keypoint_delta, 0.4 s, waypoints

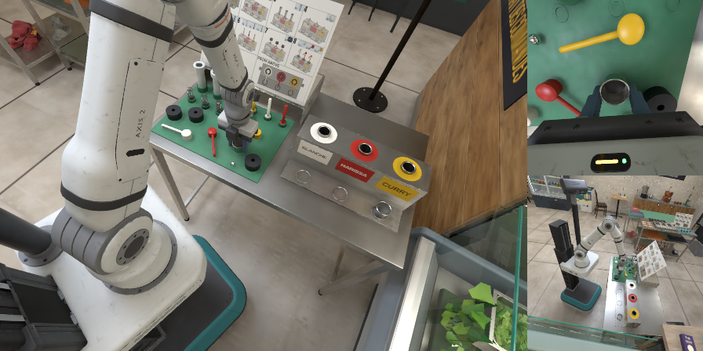R -26 659 511, 0 100 0, 89 0 -45, 41. Base. Camera 687, 7 85 52, 100 -9 0

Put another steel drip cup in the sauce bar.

R500480500509500496491500504 B500500500
